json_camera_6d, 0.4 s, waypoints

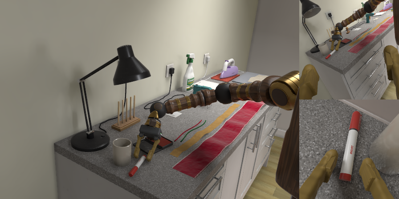R -27 221 1071, -30 84 -45, -93 -17 31, 36. L 259 217 495, -17 -29 94, 98 2 18, 100. Camera 602, 5 -94 -35
{"right": {"position": [-0.027, 0.221, 1.071], "rotation": [-0.189, -0.514, -0.837, -0.934, -0.168, 0.315], "gripper": 0.036}, "left": {"position": [0.259, 0.217, 0.495], "rotation": [0.068, -0.958, -0.278, 0.983, 0.018, 0.181], "gripper": 0.100}}

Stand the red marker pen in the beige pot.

{"right": {"position": [-0.029, 0.227, 1.075], "rotation": [-0.223, -0.532, -0.817, -0.912, -0.182, 0.367], "gripper": 0.036}, "left": {"position": [0.259, 0.217, 0.496], "rotation": [0.068, -0.958, -0.278, 0.983, 0.017, 0.182], "gripper": 0.100}}
